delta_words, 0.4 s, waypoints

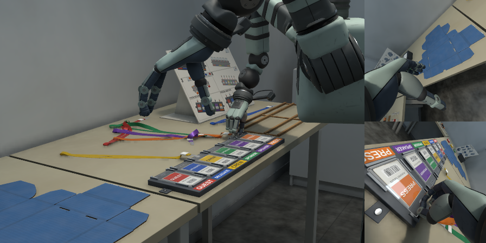R 174 414 1458, -1 100 -1, -56 -1 -83, 0, tips 14 33 89, 17 43 90, 6 37 62, -8 34 55. L -9 156 714, 0 100 0, 98 0 -20, 81, tips 13 10 103, 18 -89 104, 3 -90 105, -11 -90 102. Base. Camera 427, 0 24 97, 100 2 0

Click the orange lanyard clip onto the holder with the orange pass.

R left 1 down 8 tipaway 0 open 1t504522485i504481485m500500495r500500498 L left 1 down 1 away 1 tipaway 0 B500500500
